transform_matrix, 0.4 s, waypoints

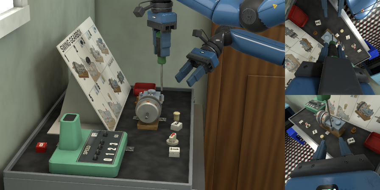R 556 -148 99, 53 65 -54, 78 -63 0, 42. L 625 -74 210, -4 2 -100, -64 77 4, 30. Base. Camera 428 1333 596, 17 -92 -35, -98 -18 2
right matrix: 0.340 0.780 0.525 0.556 0.425 -0.626 0.654 -0.148 0.839 0.001 -0.544 0.099; gripper: 0.042
left matrix: -0.771 -0.636 -0.041 0.625 -0.637 0.770 0.023 -0.074 0.017 0.044 -0.999 0.210; gripper: 0.030
base: 0.000 0.000 0.000

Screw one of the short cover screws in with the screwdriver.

right matrix: 0.340 0.780 0.525 0.556 0.425 -0.626 0.654 -0.149 0.839 0.000 -0.544 0.099
left matrix: -0.758 -0.651 -0.044 0.626 -0.652 0.758 0.028 -0.075 0.015 0.050 -0.999 0.213; gripper: 0.000
